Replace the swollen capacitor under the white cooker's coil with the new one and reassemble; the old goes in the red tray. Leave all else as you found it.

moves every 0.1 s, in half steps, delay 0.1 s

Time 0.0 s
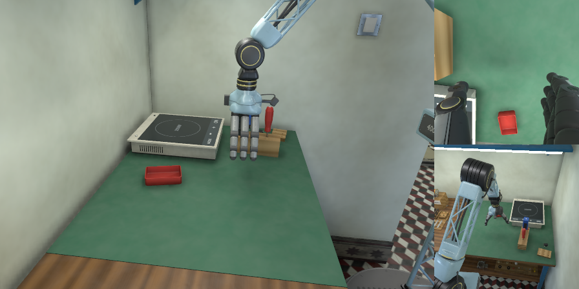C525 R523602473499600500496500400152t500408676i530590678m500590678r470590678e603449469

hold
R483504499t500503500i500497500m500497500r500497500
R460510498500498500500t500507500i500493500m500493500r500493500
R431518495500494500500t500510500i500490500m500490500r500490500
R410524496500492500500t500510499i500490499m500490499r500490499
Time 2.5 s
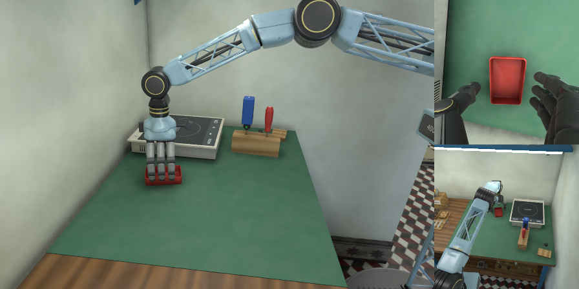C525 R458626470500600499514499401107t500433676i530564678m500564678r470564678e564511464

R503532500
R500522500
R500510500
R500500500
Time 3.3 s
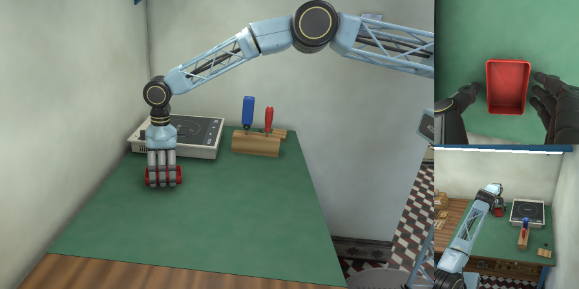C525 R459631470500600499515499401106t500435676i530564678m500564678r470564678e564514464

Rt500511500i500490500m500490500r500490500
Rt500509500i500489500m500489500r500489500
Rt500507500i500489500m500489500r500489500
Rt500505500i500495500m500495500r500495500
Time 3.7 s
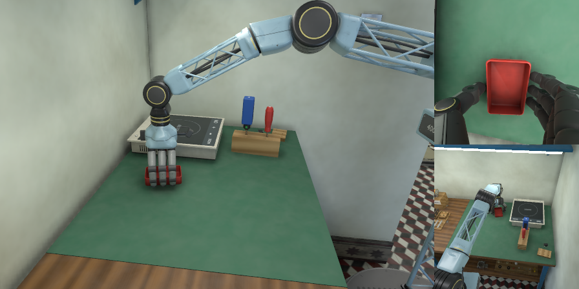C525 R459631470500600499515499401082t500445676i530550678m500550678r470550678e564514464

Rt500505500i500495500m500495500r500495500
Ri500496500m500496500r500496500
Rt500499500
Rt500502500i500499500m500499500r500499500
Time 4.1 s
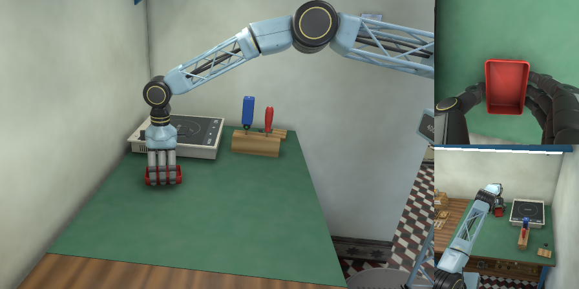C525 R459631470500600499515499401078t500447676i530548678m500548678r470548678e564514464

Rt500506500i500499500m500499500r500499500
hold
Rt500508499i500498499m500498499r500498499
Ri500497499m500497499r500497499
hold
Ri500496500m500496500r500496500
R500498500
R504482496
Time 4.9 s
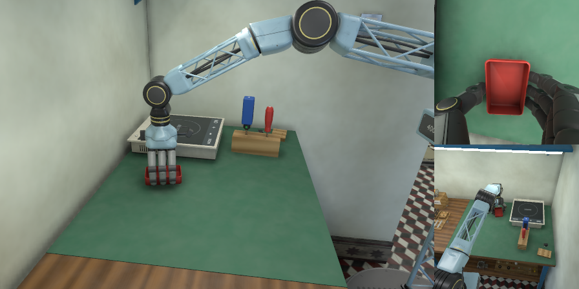C525 R459631470500600499515499401076t500449676i530548678m500548678r470548678e564514464

R509456489
R522442474
R542450454
R560470432500500500500
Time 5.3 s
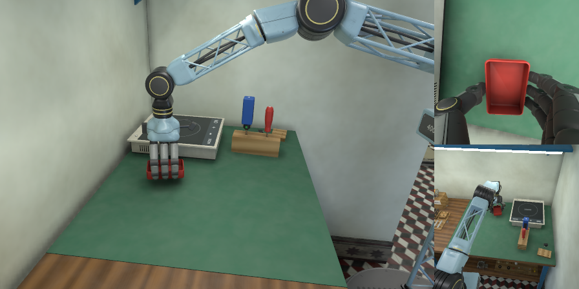C525 R464622464500600500515500401076t500448676i530548678m500548678r470548678e567500463

R572486418
R578496410
R581498408
R581498408
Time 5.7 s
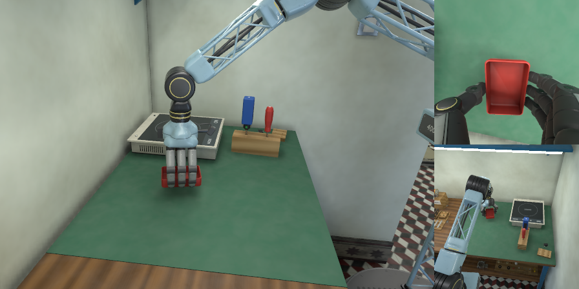C525 R480620445499600500514500401076t500448676i530548678m500548678r470548678e573482456

R581500410
R581500410
R581500410
R579498409
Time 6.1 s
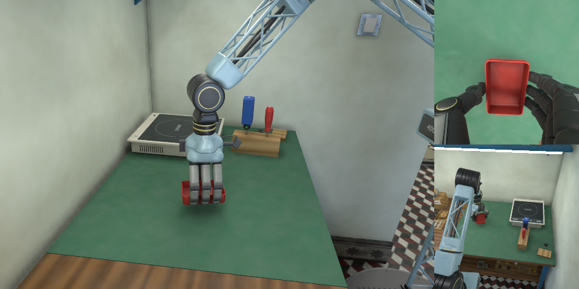C525 R500620423499600500514500401076t500448676i530548678m500548678r470548678e578469446

R579498409
R579498409
R579500409501500499500
R578500413
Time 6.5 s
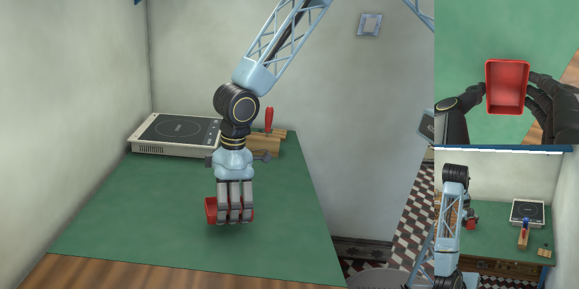C525 R515620406499600500514500401076t500448676i530548678m500548678r470548678e583461433

R576500414
R566506427
R552518442
R531532463
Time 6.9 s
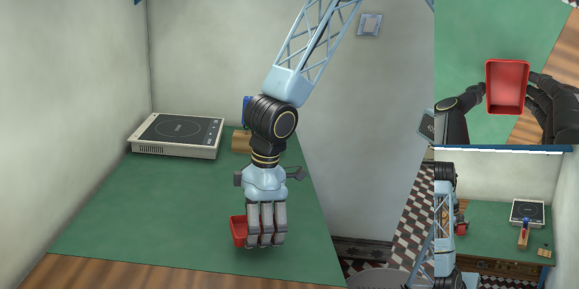C525 R529622390499600501514501401076t500448676i530548678m500548678r470548678e587457421

R513544485
R501544499
R500536500
R500520500
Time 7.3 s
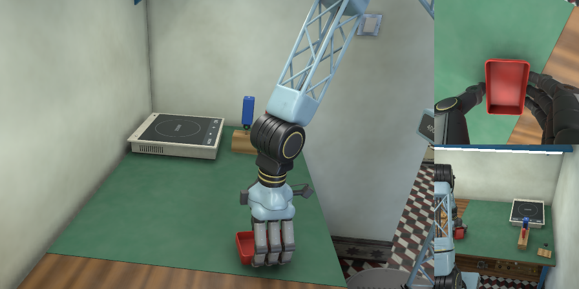C525 R531631388500600501514501401076t500448676i530548678m500548678r470548678e583462418

hold
hold
Rt500504500i500498500m500498500r500498500
Rt500501500i500499500m500499500r500499500
Rt500499500i500501500m500501500r500501500
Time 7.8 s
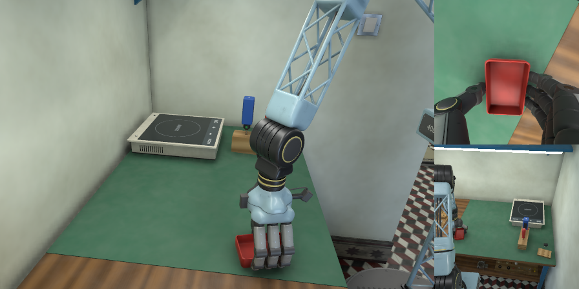C525 R531632388500600500514500401079t500447676i530549678m500549678r470549678e582463418

hold
Rt500499500i500501500m500501500r500501500
Rt500499500i500502500m500502500r500502500
Rt500496500i500504500m500504500r500504500
Rt500493500i500508500m500508500r500508500
Rt500490500i500510500m500510500r500510500
Ri500509500m500509500r500509500
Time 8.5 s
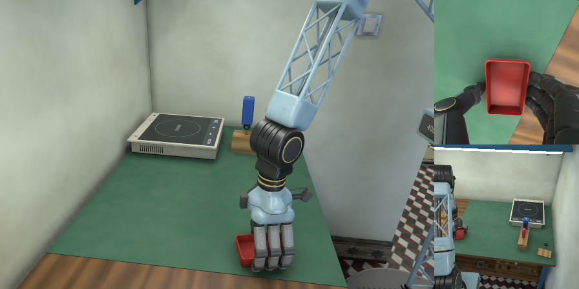C525 R531632388500600500514500401092t500441676i530556678m500556678r470556678e582463418

hold
hold
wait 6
R500494500
R499468501
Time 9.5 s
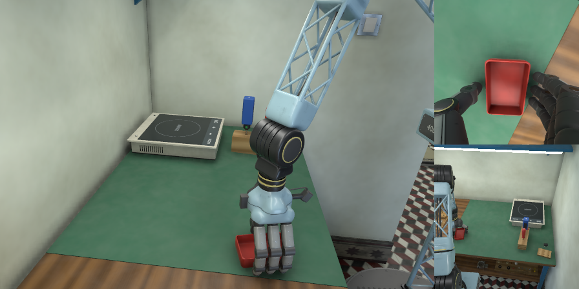C525 R531631388500600500514501401102t500437676i530561678m500561678r470561678e582463418

R497444508t500505500i500498500m500498500r500498500
R485442528506502500500t500508500i500494500m500494500r500494500
R468454551510504502500t500511500i500491500m500491500r500491500
R448470574515506502500t500510500i500489500m500489500r500489500
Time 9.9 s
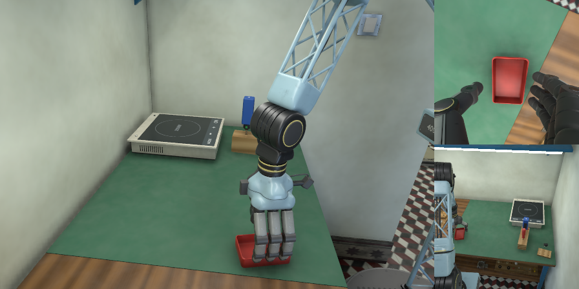C525 R527620393499600504513504401090t500443676i530556678m500556678r470556678e588456421

R440478595520506501500i500489500m500489500r500489500
R434482603521508502500i500489500m500489500r500489500
R433484604521508502500t500505500i500488500m500488500r500488500
R434482603523508501500t500508500i500488500m500488500r500488500
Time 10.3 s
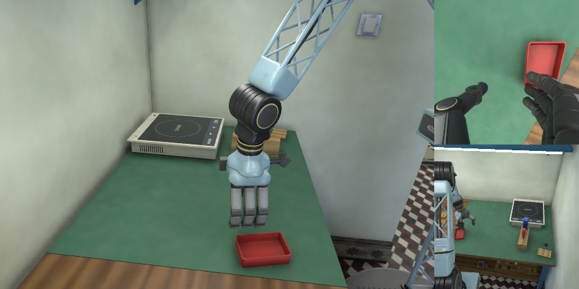C525 R514616415499598518507518402070t500450676i530543678m500543678r470543678e586458422

R431482603524508503500t500510500i500488500m500488500r500488500
R433484602524506503500t500512500i500488500m500488500r500488500
R434484603523506501500t500512500i500495500m500495500r500495500
R433484604523508501500t500512500i500495500m500495500r500495500
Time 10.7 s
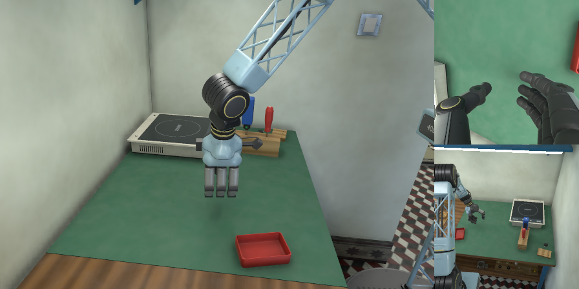C525 R501612435499595532503532405048t500460676i530531678m500531678r470531678e581464423

R433482604523508501500t500501500i500498500m500498500r500498500
R433484602523506501500t500503499i500495499m500495499r500495499
R431484603523506501500t500502500i500498500m500498500r500498500
R431486603523508501500t500505500
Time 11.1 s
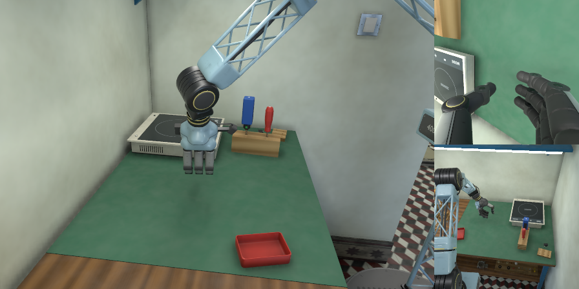C525 R487608458502589546498546411038t500466676i530527678m500527678r470527678e574475426

R431490603525508501500
R433492604524506500500t500502500i500499500m500499500r500499500
R433496602524506500500t500504498i500497499m500497499r500497499
R437498595521506500500t500501500i500499500m500499500r500499500
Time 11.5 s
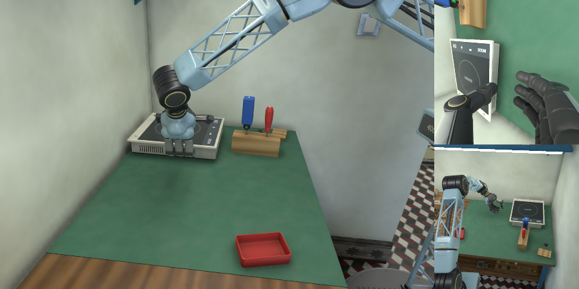C525 R472606481506580560493560420033t500470676i530526678m500526678r470526678e565492430

R448500580518504499500i500501500m500501500r500501500
R462502559514504501500t500500501
R474502540511502501500
R486502518
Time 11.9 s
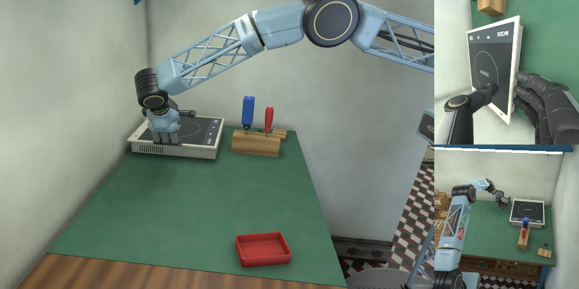C525 R462605497510573568491569428032t500471676i530526678m500526678r470526678e560509434

R497500506
hold
R500500500
R500506500
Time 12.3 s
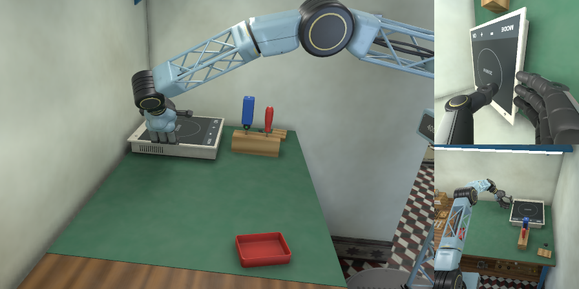C525 R461605498509571570491570429032t500471676i530527678m500527678r470527678e560510434

R498522504
R498540507501498501500
R498556510
R498558513
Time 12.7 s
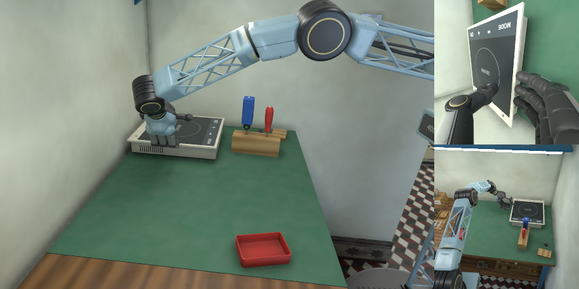C525 R461612499508571570491571430032t500471676i530527678m500527678r470527678e559515435

R499546520
R502530526
R503512527500498500500
R503504524
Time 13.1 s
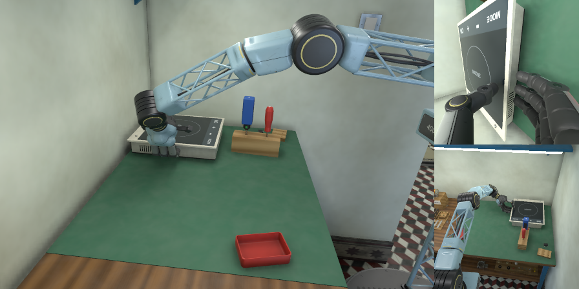C525 R461620504508571570491571430032t500471676i530527678m500527678r470527678e558521438

hold
hold
hold
hold
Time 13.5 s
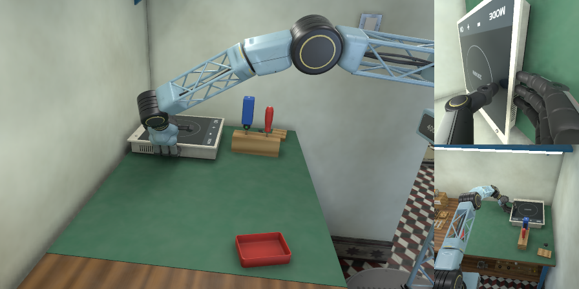C525 R461621506508571570492571430032t500471676i530527678m500527678r470527678e558521438

Rt500502500i500498500m500498500r500498500
Rt500505500i500495500m500495500r500495500
Rt500505500
Rt500505500i500495500m500495500r500495500
Rt500505500i500495500m500495500r500495500
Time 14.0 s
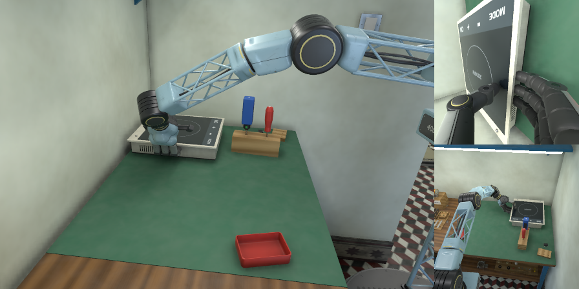C525 R461621506508571570492571430024t500475676i530523678m500523678r470523678e558521438

Rt500505500i500495500m500495500r500495500
Rt500505500i500495500m500495500r500495500
Rt500505500i500495500m500495500r500495500
Rt500501500i500495500m500495500r500495500
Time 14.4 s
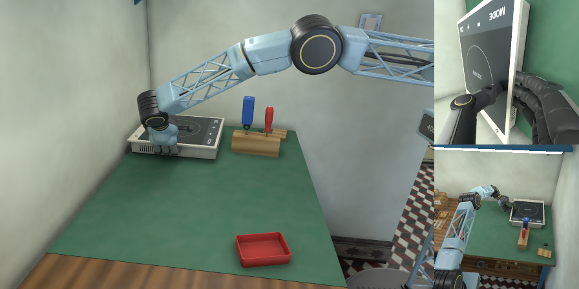C525 R461621506508571570492571430013t500481676i530517678m500517678r470517678e558521438

Rt500501500i500499500m500499500r500499500
Rt500511496i500496498m500496498r500496498
Rt500520491i500491496m500491496r500491496
Rt500526487i500488494m500488494r500488494
Rt500523489i500488495m500488495r500488495
R500500500i500486495m500487495r500487495
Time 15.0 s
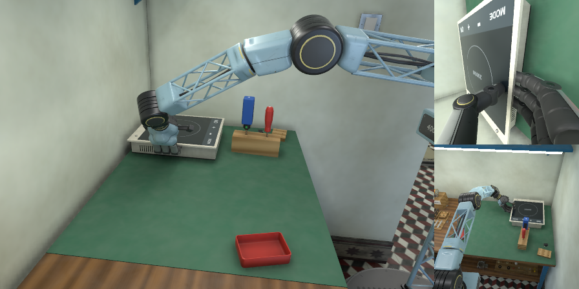C525 R461621506508570571492571430007t500485674i530515677m500515677r470515677e558521438

hold
hold
R500500492m500487495r500487495
R504500483499498501500
R506498471
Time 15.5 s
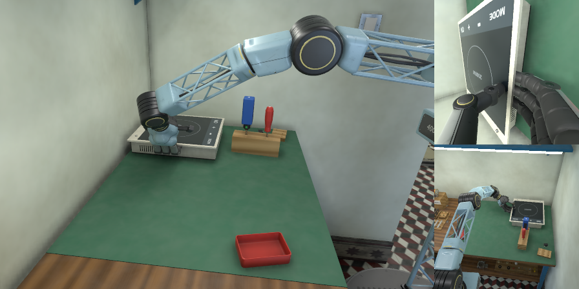C525 R461621506507570571492572431006t500485674i530514678m500514678r470514678e558520437

R506498459497496500500
R507498451
R505498446497496500500
R507498445497496500500
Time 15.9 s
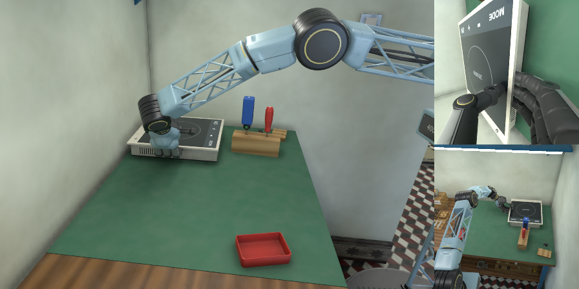C525 R463621498506570572494572431006t500485674i530514678m500514678r470514678e558516432

R508498447497496500500
R508498449497496500500
R508498449496496501500
R508498449496496501500
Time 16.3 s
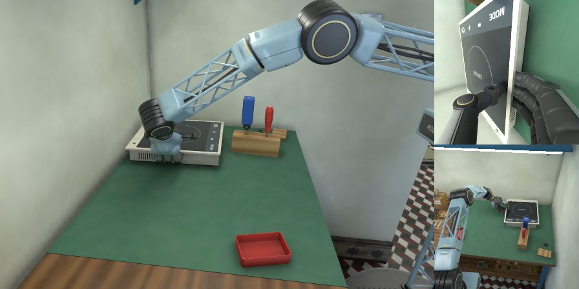C525 R465621488503570572496572431006t500485674i530514678m500514678r470514678e559511426

R508498447497496500500
R508498447497496500500
R508498447497496500500
R508498447497496500500
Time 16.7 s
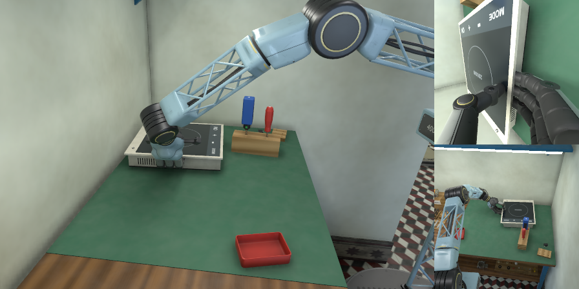C525 R466621480501569572498572431006t500485674i530514678m500514678r470514678e561508419

R508498449497496500500
R508498449
R510498448496498501500
R510498448496496501500
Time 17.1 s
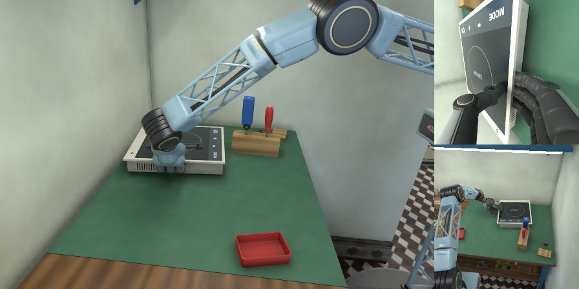C525 R468621471500569572499572431006t500485674i530514678m500514678r470514678e562505414

R511498447497496500500
R510498448497496500500
R510498448
R510498448496496498500t500520491i500487494r500487494
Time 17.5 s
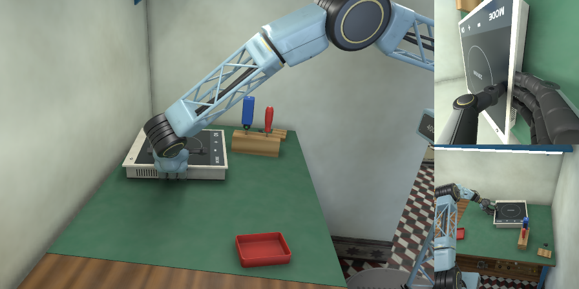C525 R470621462498569572501572431006t500485674i530514678m500514678r470514678e564502408

R510498448
R511496447497498500500
R511496447497496500500
R509496451
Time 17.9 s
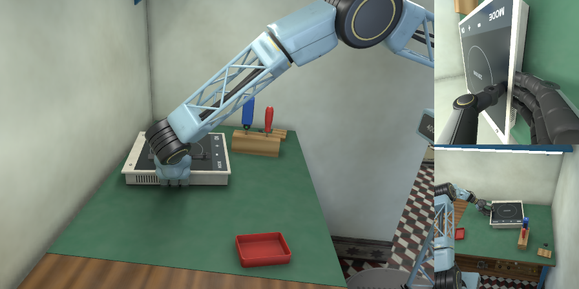C525 R472621453496569572503572431006t500485674i530514678m500514678r470514678e565500403

R508496458496498501500
R506496473
hold
R500498492
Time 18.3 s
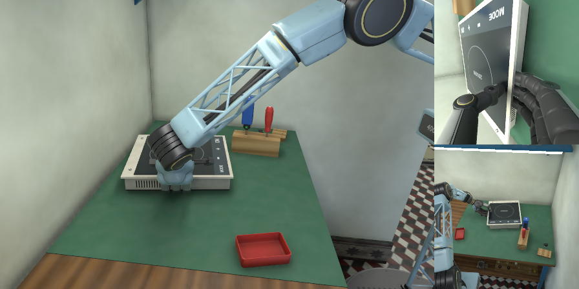C525 R473621448495570572504572431006t500485674i530514678m500514678r470514678e566499400

hold
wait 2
R502496485
R506496473497498500500
R507496464
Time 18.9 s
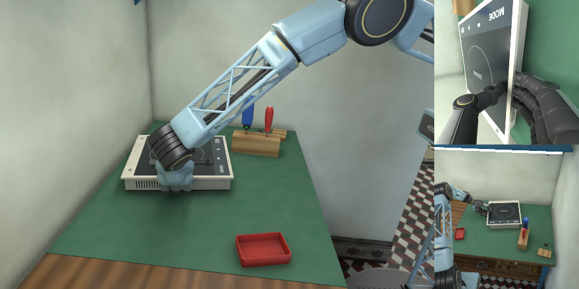C525 R474621447495569572504572431006t500485674i530514678m500514678r470514678e567499400

R509496454
R509496454
R509496457
R509496457497498500500
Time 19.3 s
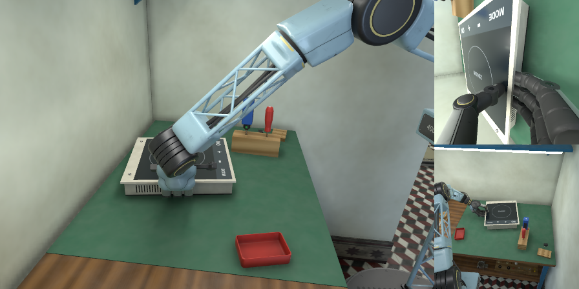C525 R476621439495569572504572431006t500485674i530514678m500514678r470514678e568498395

R509496454
R509494454
R511494455
R511494455
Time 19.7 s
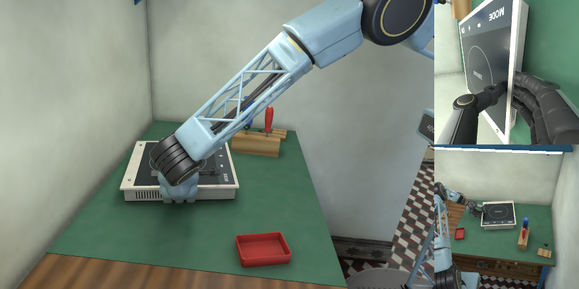C525 R477621432494569572505572431006t500485674i530514678m500514678r470514678e570498391

R509494457497498500500
R509494459t500519492i500486493m500487494
R507494464
R504494475
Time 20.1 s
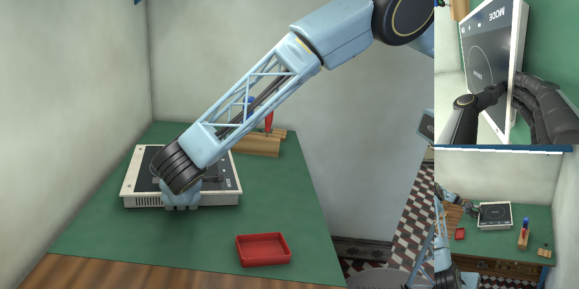C525 R479621424493569572506572431006t500485675i530514678m500514678r470514678e571497388

hold
hold
hold
hold
R500498500500500500500
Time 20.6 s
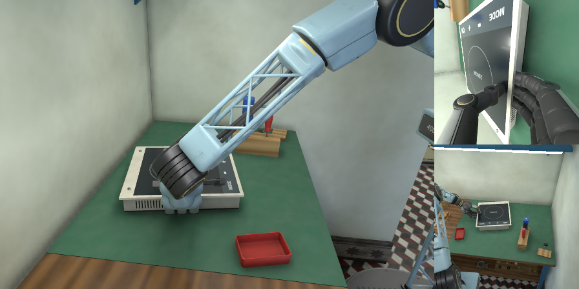C525 R480621423493569572506572431006t500485674i530514678m500514678r470514678e571497387

hold
hold
hold
Rt500511496i500491496m500492497r500492497
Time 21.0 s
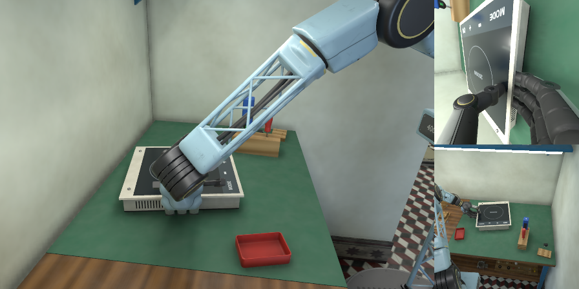C525 R480621423493569572506573432006t500485674i530514678m500514678r470514678e571498387

R500496497494500500500t500502499i500498499m500498499r500498499
R500494497t500499500i500501500m500501500r500501500
hold
R500496497t500499500i500500499m500500499r500500499
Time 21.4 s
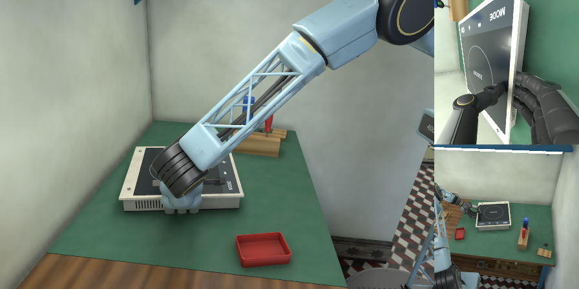C525 R479620423493570571506572430009t500484674i530517679m500517678r470517678e571497387

Rt500498500i500500499m500500499r500500499
Rt500495500i500503499m500503499r500503499
Rt500489500i500508499m500507499r500507499
Rt500489501i500509499m500508499r500508499
Rt500493501i500507500m500507500r500507500
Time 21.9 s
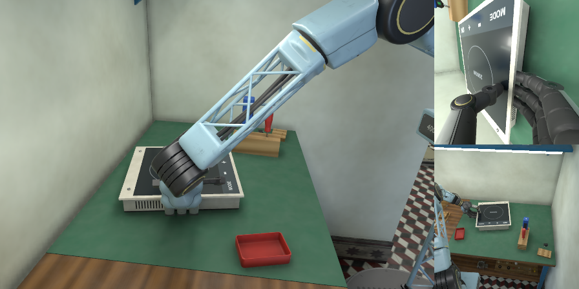C525 R479620422493570571506571430024t500476675i530523677m500523677r470523677e571496388

Ri500502501m500502501r500502501
Ri500499501
hold
Rm500499500r500499500
Rr500499500
